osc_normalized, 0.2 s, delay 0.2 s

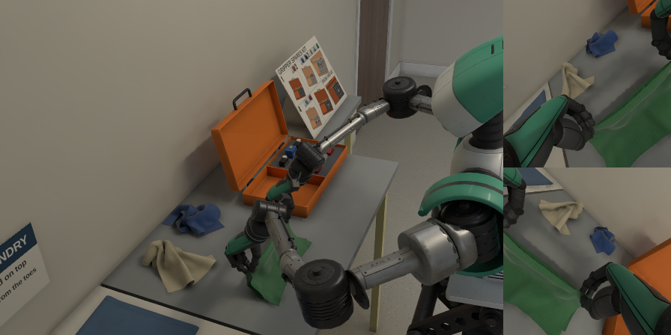R 541 -74 875, -14 -2 -99, 99 10 -14, 1, tips 16 41 122, 23 57 124, 6 57 124, -10 43 56, -22 42 51. L 542 148 873, -15 1 -99, -98 9 15, 0, tips 16 -43 123, 24 -56 125, 5 -55 124, -10 -43 56, -22 -42 51. Base. Camera 9 1129 1838, 39 -76 -51, -90 -43 -6

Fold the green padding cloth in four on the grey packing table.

[0.075, -0.004, -0.053, -0.002, 0.052, 0.002, 1.00, 0.000, 0.000, 0.000, 0.000, 0.000, 0.000, 0.001, -0.006, 0.002, 0.000, 0.000, 0.000, 0.000, 0.000, 0.000, 0.079, 0.005, -0.051, 0.006, 0.048, -0.001, 1.00, 0.000, 0.000, 0.000, 0.000, 0.000, 0.000, 0.000, 0.000, 0.000, 0.000, 0.000, 0.000, 0.000, 0.000, 0.000, 0.000, 0.000, 0.000]
